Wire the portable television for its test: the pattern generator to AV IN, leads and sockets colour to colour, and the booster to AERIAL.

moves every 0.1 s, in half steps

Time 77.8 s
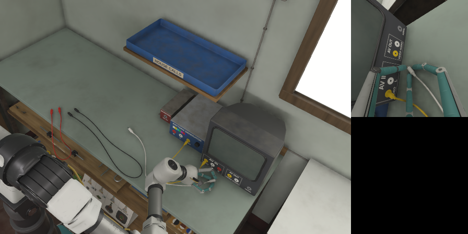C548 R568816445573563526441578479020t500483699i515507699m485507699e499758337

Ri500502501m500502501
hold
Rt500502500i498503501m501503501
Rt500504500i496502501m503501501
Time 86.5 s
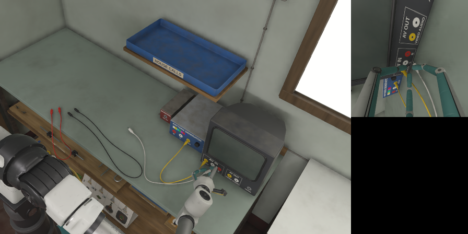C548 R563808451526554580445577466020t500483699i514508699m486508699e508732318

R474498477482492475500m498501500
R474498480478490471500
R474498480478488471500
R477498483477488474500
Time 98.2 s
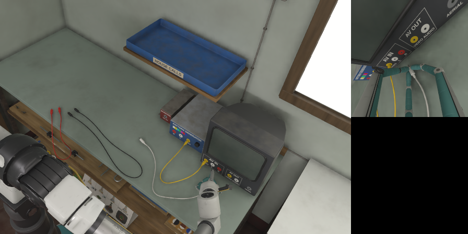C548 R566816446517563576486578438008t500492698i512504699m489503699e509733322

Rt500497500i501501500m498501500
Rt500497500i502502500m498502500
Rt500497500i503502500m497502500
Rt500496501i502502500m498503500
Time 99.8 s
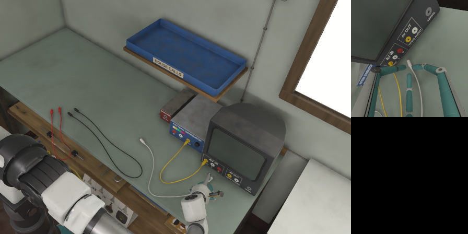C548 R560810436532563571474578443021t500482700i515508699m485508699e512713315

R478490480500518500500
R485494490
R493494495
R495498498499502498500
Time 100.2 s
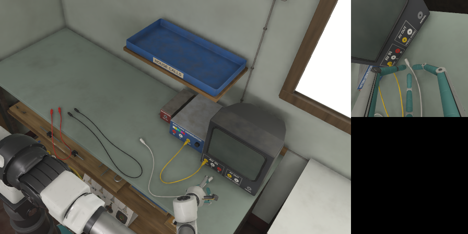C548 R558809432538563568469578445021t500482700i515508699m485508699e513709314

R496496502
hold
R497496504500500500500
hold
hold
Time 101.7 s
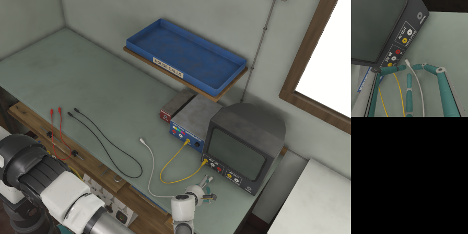C548 R559810434541561567468579448021t500482700i515508699m485508699e513711314

R504506534510524493500
R504510541510528490500
R506512542512530489500
R507516539510526490500
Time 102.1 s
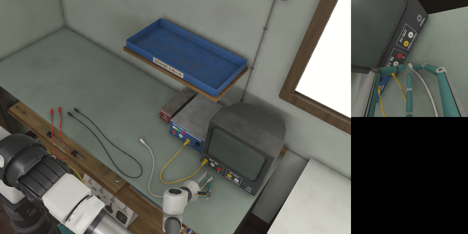C548 R561811441555554563464584459021t500482700i515508699m485508699e511723318

R508518532509520491500
R508520523504512495500
R505522513
R503520505
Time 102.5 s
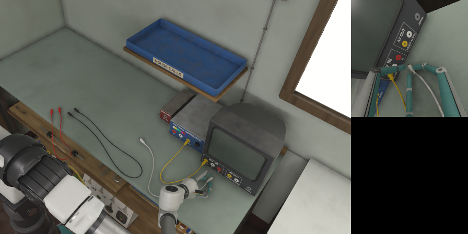C548 R563815445561551561464586464021t500482700i515508699m485508699e509734322

R500518500
R497510499i500501501m500501501
hold
R497504499500500500500i500505502m499505502
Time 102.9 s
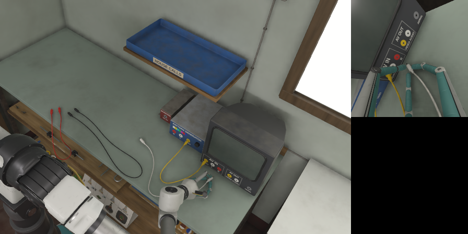C548 R563817445561551561464586464019t500482700i515505699m486505699e508736323

Rt500503500i498503501m502503501
Rt500503499i496502500m503502500
Rt500507498i491499498m509499498
Rt500507498i491499498m509498498
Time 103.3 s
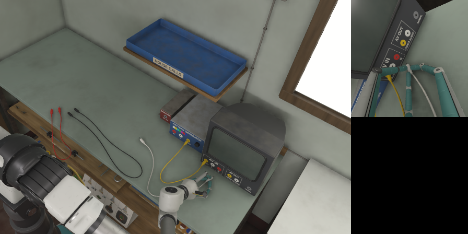C548 R563817445561551561464586464008t500488698i510503698m490503698e508736323

R497502499i493499498
Rt500503500i494500499m506500499
R497498499t500497501i500503501m500503501
R497492499t500502500i495500499m505500499
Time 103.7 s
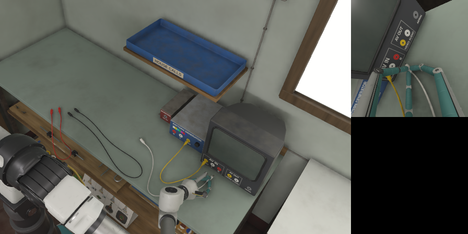C548 R563817445561551561464586464006t500489699i509502698m491502698e508736323

R497484499t500503499i494499498m506499498
R497472499t500504499i493498498m507498498
R496460497m507498498
R494456497
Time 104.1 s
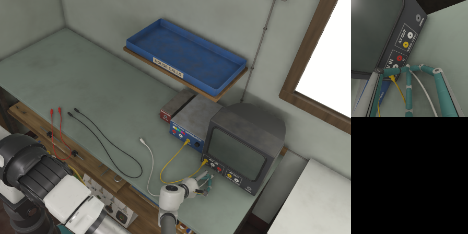C548 R563813444561551561464586464003t500492698i508503698m492502698e509733322

R494456497
R494468497
Ri493499498
hold
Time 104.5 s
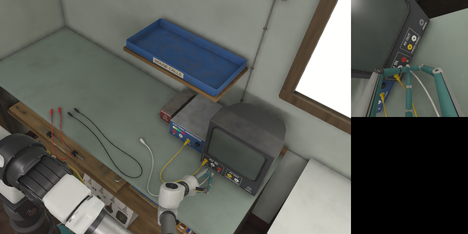C548 R563808444561551561464586464003t500493698i508503698m492502698e510729321

hold
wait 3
R497498499m507499498
hold
hold
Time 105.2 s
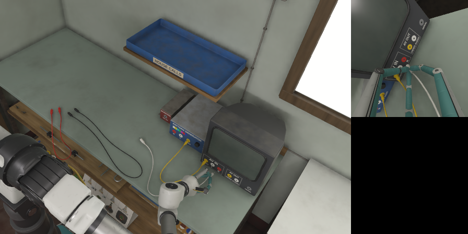C548 R563808444561551561464586464003t500493698i508503698m492503699e510729321

R497496499
hold
hold
R497496499503500501500i494498498
R496498502506498503500
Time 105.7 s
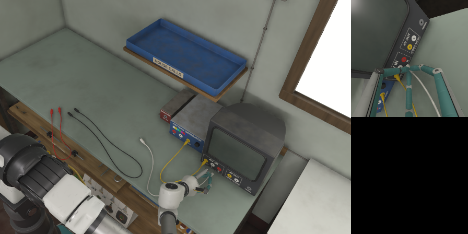C548 R562808444561551561464586465003t500493698i508503698m492503699e510729321

R496496502513496507500
R495496503516494509500m506498498
R495496503517492511500
R494498506518490513500
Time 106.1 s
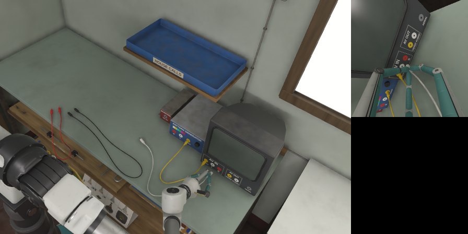C548 R562808445555548568460587472003t500493698i508502698m492502699e510728319

R495498507519490515500i494499498
R494498510520490516500
R493498513521490518500
R493500517519490519500
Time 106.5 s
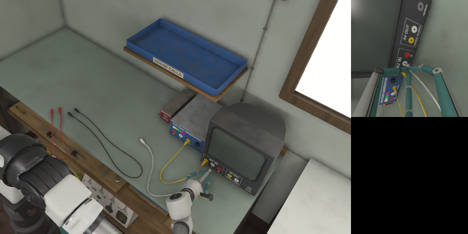C548 R560808447546544577452586480003t500493698i508503698m492502699e507731316

R494502523516490517500e417616490
R500504509513492516500e379654494
R503504496508496511500e380642500
R499496494509496509500
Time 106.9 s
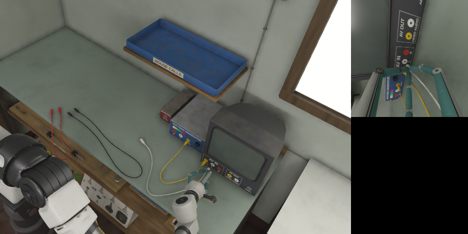C548 R560809449539542582445582484003t500493698i508503698m492502699e492751315

hold
R499496503
hold
hold
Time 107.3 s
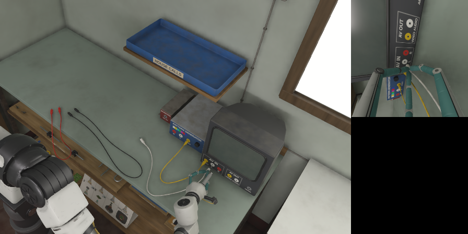C548 R560809449538541583444582485003t500493698i508503698m492502699e486758316

R496494502
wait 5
R502496504
R504496507502502499500i493498498m507498498
R507496510
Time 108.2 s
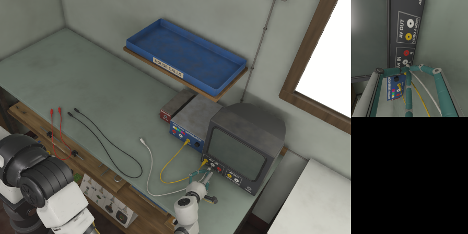C548 R561809450538541583444582485003t500493698i508503698m492502699e486758316

R506496511504502498500t500502499
R505496509
R500496509m507498497
R499496507t500501500
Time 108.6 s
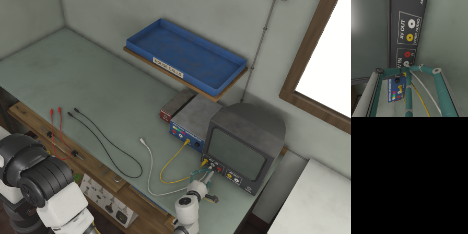C548 R562809451539539583445582487002t500494697i508502699m492502699e484761319

R499498507
R498498505
R499498507
R501496506
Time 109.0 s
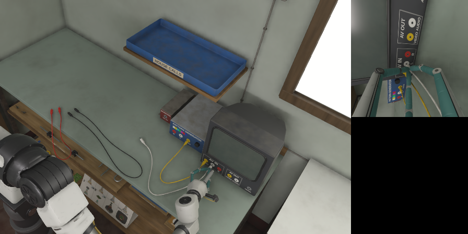C548 R563809452539539583445582487002t500493698i508503699m492502698e485761320

R503494505
R503494505
hold
hold
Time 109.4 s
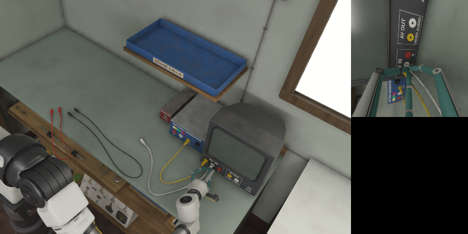C548 R563809453539539583445582487002t500494697i508503699m492503698e486761320

hold
R502494508m508497497
R504492512i492497497
R508492514
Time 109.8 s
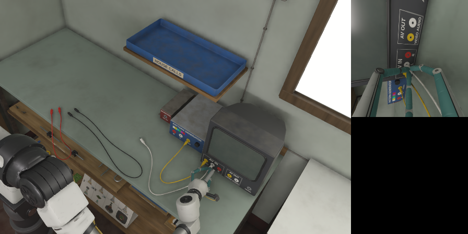C548 R564809453539539583445582487002t500494697i508503699m492503698e486761321

R508492516
R510492515
R511490517i494496498m508497498
R513490516m508497498
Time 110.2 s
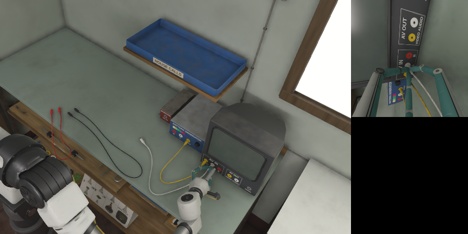C548 R564809455538540583445582487003t500494697i507505698m491503698e488761322

R512488514
R508490511i493496498
R505488509
R505488509i493495498
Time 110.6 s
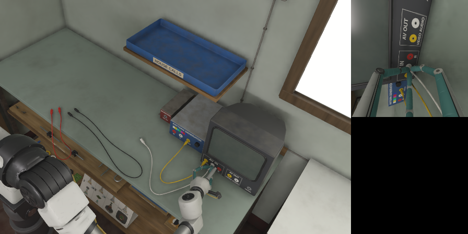C548 R565809455538540583444582486004t500494697i508506698m492505699e489760323

hold
hold
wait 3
R501492506
R499496503
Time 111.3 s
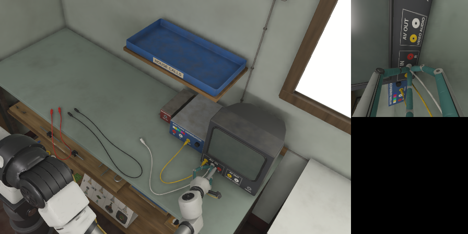C548 R565809455538540583445582486004t500494697i508506698m492505699e489760322

R496498500
R494500497
Rt500497501i496498499m504499499
Rt500492501i502502500m498503500
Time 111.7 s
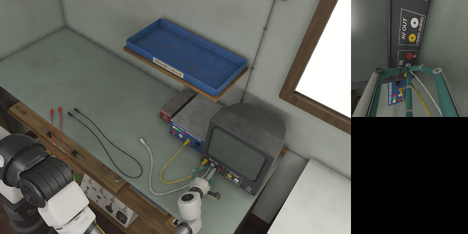C548 R565809455539539583445582487004t500492698i508503698m492503699e487761322

Rt500490502i506505501m494506501
Rt500492501i507505501m493506501
hold
hold
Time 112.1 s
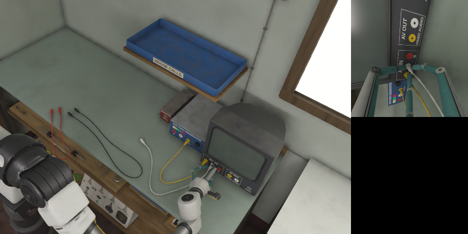C548 R565809455539539583445582487022t500483699i515509699m485509700e487761322

R498494501
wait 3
R499486494
R499474489
R495456482
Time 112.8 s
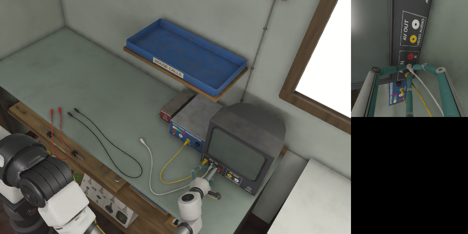C548 R565808454539539583445582487022t500483699i515509699m485509700e488760321

R485444481499500498500
R464434483496498497500
R440432493494492497500
R411452516488482495500e593344487
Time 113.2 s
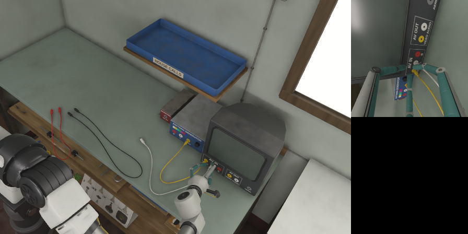C548 R561798451539540583446583485022t500482699i515509699m485509700e499740312

R392480535484474491500e577378518
R388498548480468488500e556424534
R389506552481464485500
R398506552481462485500
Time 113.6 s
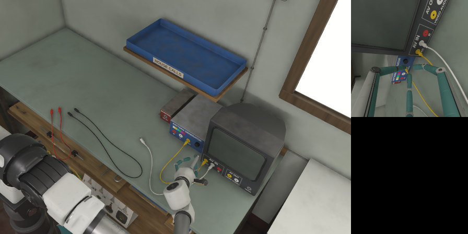C548 R542796457527547584456584468022t500482699i515509699m485509700e511722317

R406502552483460484500
R419500552485460485500
R425500551487460484500
R429498549490460485500
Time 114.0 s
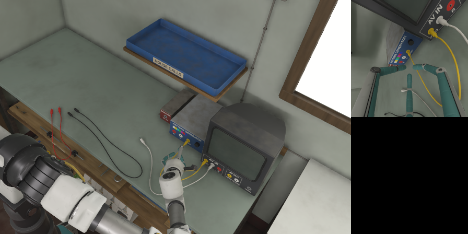C548 R526798466511553584474583451022t500482699i515509699m485509700e516719325

R432496547492458484500
R436500545491458487500
R441502543492456489500
R446502540493456488500
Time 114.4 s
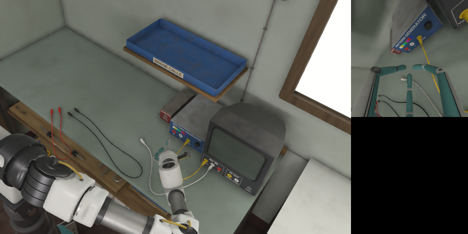C548 R514799474494557582495582443022t500482699i515509699m485509700e521716335

R448506534494456489500
R451506531495456491500
R454508529494456494500
R458510527494456494500
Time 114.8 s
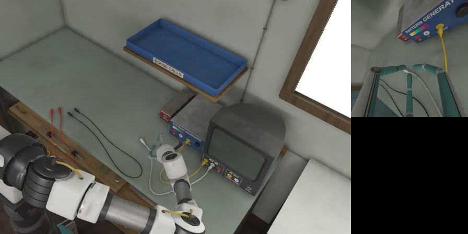C548 R504801480476560576515580442022t500482699i515509699m485509700e523718343

R460512523497456495500
R464516521497458495500
R467520520498464496500
R477528512498476496500
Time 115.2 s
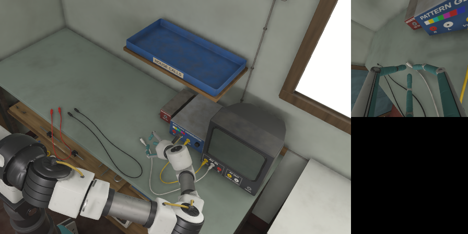C548 R497804483459562567532578447022t500482699i515509699m485509700e523723353

R488532507499488498500
R494526501
hold
hold
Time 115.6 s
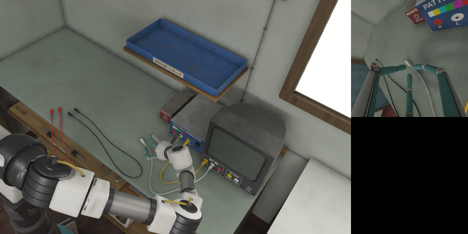C548 R496809484456563564535578448022t500482699i515509699m485509700e522726356

R497500499
hold
R497498499
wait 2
R492500506503500501500
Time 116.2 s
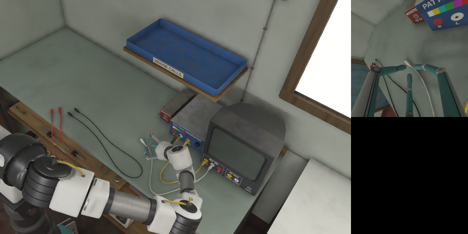C548 R496809484456563564535578448022t500482699i515509699m485509700e522726356

R485506515507500505500
R477512526514500509500
R473516535517500511500
R473520535516500509500
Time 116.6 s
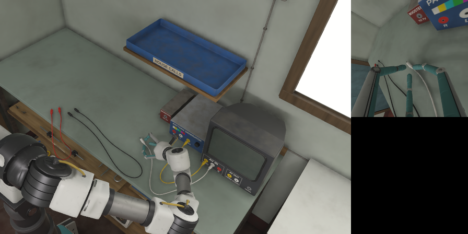C548 R493811488453556568532583453022t500482699i515509699m485509700e520733357

R476524531513500507500
R482524521
R489522513
R494520506
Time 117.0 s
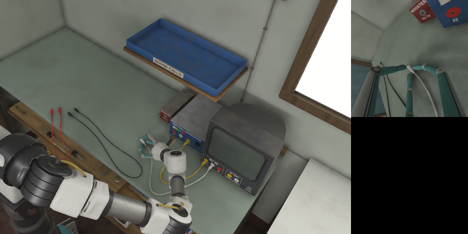C548 R489815492451551571529586458022t500482699i515509699m485509700e516740360

R496516502
R497512499500500500500
Rm501504501
Rt500502500i499503501m502504501
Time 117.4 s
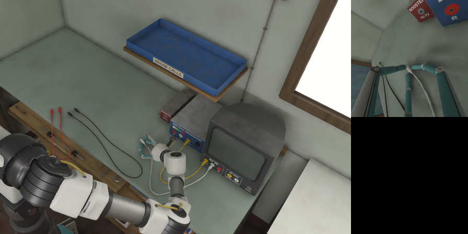C548 R490817493451551571529586458019t500482699i514504698m484504699e515742360

Rt500504500i496502501m505502501
Rt500504500
Rt500503499i496502499m505502499
Rt500505498i493500498m508500498
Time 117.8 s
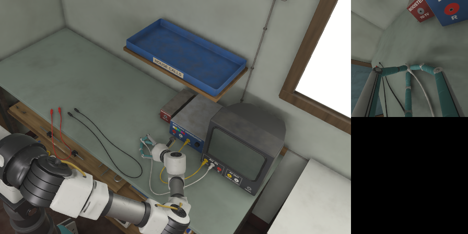C548 R489817493451551571529586458011t500487699i511502698m489502699e515742360

R495496498t500505498i493500498m508500498
R495486498t500504499i494500499
R496474497m505500499
R498462496
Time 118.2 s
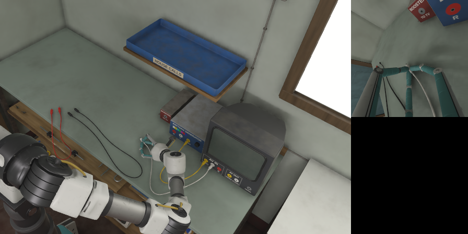C548 R489816493451551571529586458004t500492697i509503698m492503698e516741360

R500456496
R502456495
R500468496
R499482498
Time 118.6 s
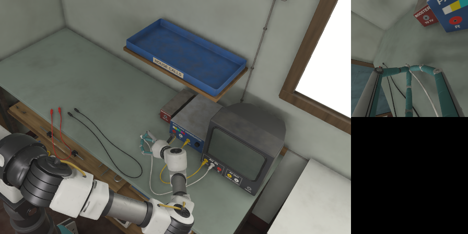C548 R490809492452551571529586458004t500492697i508503698m492503698e518737358

hold
hold
hold
R511498503500502500500
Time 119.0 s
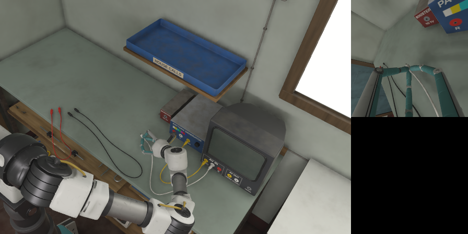C548 R490808492451551571529586458004t500492697i508503698m492503698e518736358

R523500508499506498500
R530500509499512498500
R527498508498518496500
R524498503498524496500
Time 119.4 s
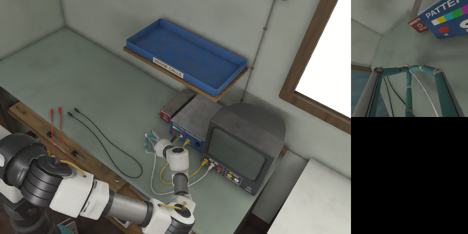C548 R495809494458552574526585455004t500492697i508503698m492503698e518736358

R522498502498528496500
R518498500500530496500
R516496500500530496500
R515496499500532496500
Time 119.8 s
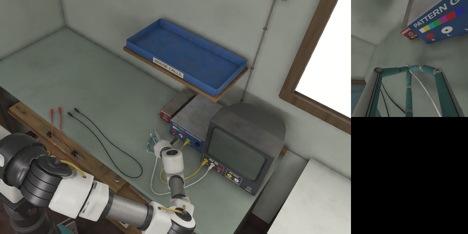C548 R500809494473553580520585450004t500492697i508503698m492503698e518735354

R513496500500530496500
R512496498500530496500
R512496498501530497500
R510496497501530497500
